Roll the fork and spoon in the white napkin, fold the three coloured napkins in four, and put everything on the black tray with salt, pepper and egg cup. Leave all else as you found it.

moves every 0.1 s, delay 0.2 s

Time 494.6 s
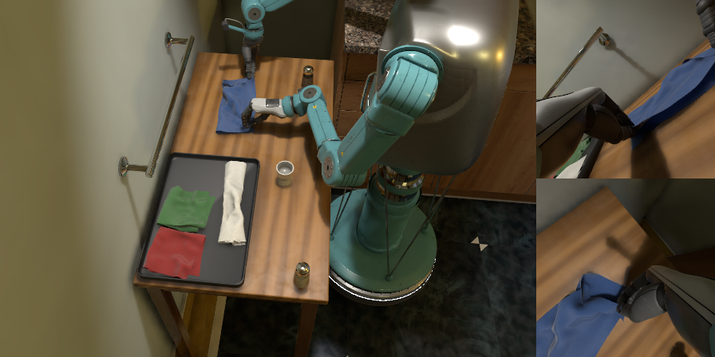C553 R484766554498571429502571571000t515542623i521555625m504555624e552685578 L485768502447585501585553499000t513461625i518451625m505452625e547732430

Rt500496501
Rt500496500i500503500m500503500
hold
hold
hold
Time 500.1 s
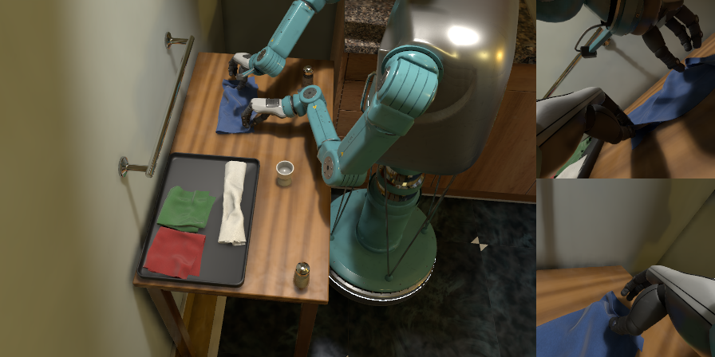C553 R474765547470595509463480590045t515516624i521577625m504577625e545688561 L485768502447585501585553499000t513461625i518451625m505452625e547732430

R499504500
hold
hold
hold
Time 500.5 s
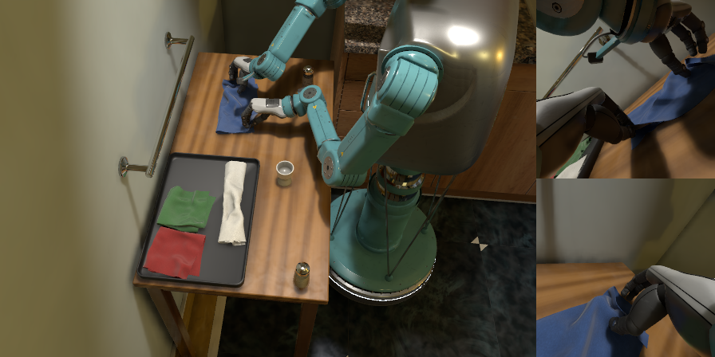C553 R474768547470595509462480590045t515516624i521577625m504577625e545690560 L485768502447585501585553499000t513461625i518451625m505452625e547732430

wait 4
R500500502
R501500505
R501500506
R500501506
R500501506501500500500
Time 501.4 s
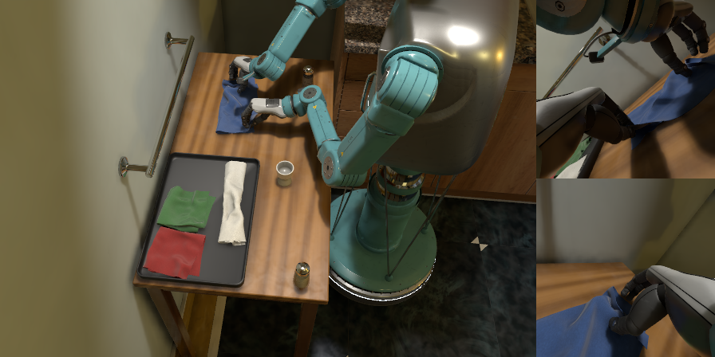C553 R474768548470595509462480590045t515516624i521577625m504577625e545690561 L485768502447585501585553499000t513461625i518451625m505452625e547732430

R500501506
R500500506
R500500506
R500500506
